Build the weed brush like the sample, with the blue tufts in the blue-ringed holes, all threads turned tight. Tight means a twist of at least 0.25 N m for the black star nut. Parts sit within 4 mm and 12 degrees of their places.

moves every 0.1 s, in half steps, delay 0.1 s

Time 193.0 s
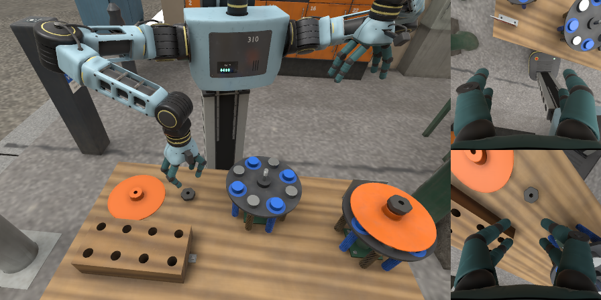C544 R468630361501600500581499559046t519469631i519531631m481531631r481469631e401553393 L587568399500600500402500481111t519566631i519434631m481434631r481566631e632548451

R369542534500494502500
R369542534500494502500
R369544534500494504500
R369544534500492504500
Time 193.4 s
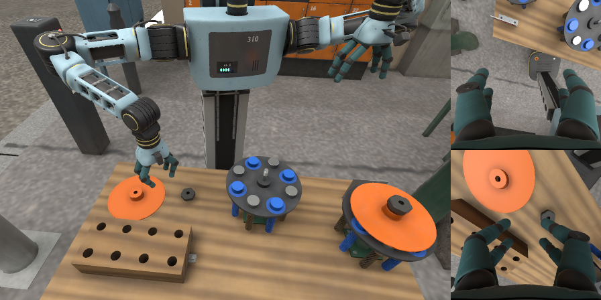C544 R447637366502600500579499562046t519469631i519531631m481531631r481469631e387564412 L587568399500600500402500481111t519566631i519434631m481434631r481566631e632548451

R380556531
R400574527500494502500
R430582521
R459574512
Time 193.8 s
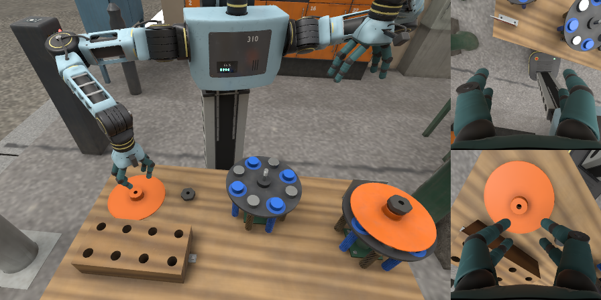C544 R428646371501600500576499565046t519469631i519531631m481531631r481469631e382570429 L587568400500600500402500481111t519566631i519434631m481434631r481566631e632548451

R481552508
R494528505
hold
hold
